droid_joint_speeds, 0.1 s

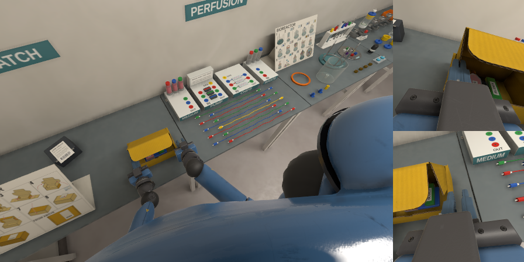R joints -30 -16 107 -34 -42 39, 485 -75 912, 84 6 -54, 10 -99 4, 16. L joints -26 -18 86 -112 -39 124, 483 166 894, 98 18 -7, 18 -98 6, 2. Torso joints 758. Base. Camera 93 -23 1668, 49 -17 -86, -33 -94 0

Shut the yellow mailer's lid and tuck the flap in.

[0.44, 0.31, 0.23, 1.14, -0.93, -1.41, 0.83, 0.00, 0.00, 0.00, 0.00, 0.00, 0.00, 1.00, 0.000, 0.000, 0.000, 0.00]
